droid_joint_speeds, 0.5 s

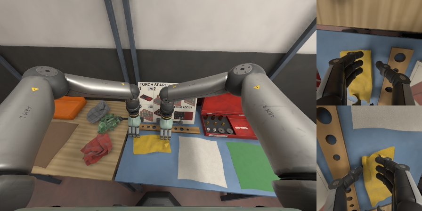R joints 99 9 -124 87 -60 23 -8, 488 -46 49, -22 1 -98, -97 7 22, 30, tips 0 -25 145, 23 23 147, 0 23 146, -23 23 147. L joints 99 20 -124 89 -65 20 -27, 503 145 50, -22 2 -98, 97 -7 -22, 30, tips 0 25 145, 23 -23 147, 0 -23 147, -23 -23 147. Torso joints 793. Base. Head 0 45. Camera 138 1 672, 70 0 -71, 0 -100 0

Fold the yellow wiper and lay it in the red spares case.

[0.07, 0.05, 0.04, 0.13, -0.01, -0.10, 0.07, 0.76, 0.000, 0.000, 0.000, 0.000, 0.000, 0.000, 0.000, 0.000, 0.000, 0.000, 0.000, 0.000, 0.09, 0.05, -0.01, 0.15, 0.04, -0.08, 0.09, 0.76, 0.000, 0.000, 0.000, 0.000, 0.000, 0.000, 0.000, 0.000, 0.000, 0.000, 0.000, 0.000, -0.001, 0.000, 0.000, 0.000, 0.00, 0.00]
